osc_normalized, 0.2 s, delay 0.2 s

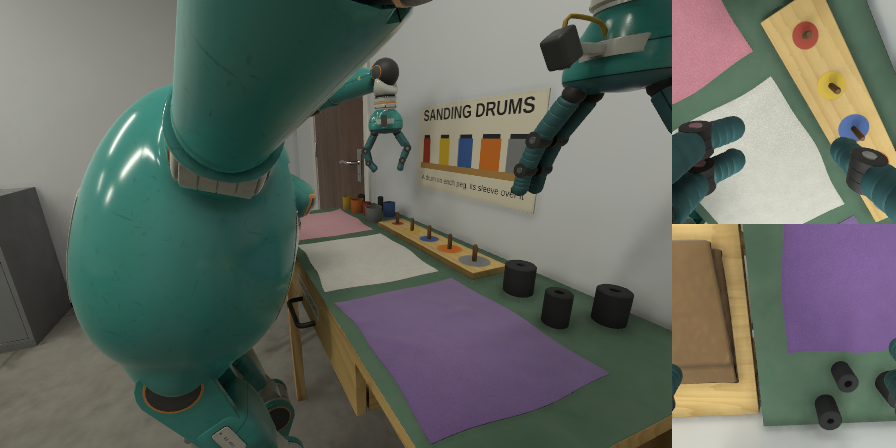R 349 -451 1096, 0 0 -100, 0 100 0, 126, tips 0 -75 146, 12 74 147, -12 74 147. L 447 145 1063, 1 -1 -100, 83 -56 1, 54, tips 0 38 145, 12 -32 146, -12 -32 146. Base. Camera 28 -640 1160, 31 91 -28, 94 -33 -5

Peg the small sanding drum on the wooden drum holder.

[0.000, 0.000, 0.000, 0.000, 0.000, 0.000, -1.00, 0.000, 0.000, 0.000, 0.000, 0.000, 0.000, 0.000, 0.000, 0.000, 0.007, 0.149, -0.029, 0.005, 0.009, 0.232, 0.17, 0.000, 0.038, 0.010, 0.000, -0.042, 0.004, 0.000, -0.042, 0.004, 0.000, 0.000, 0.000]
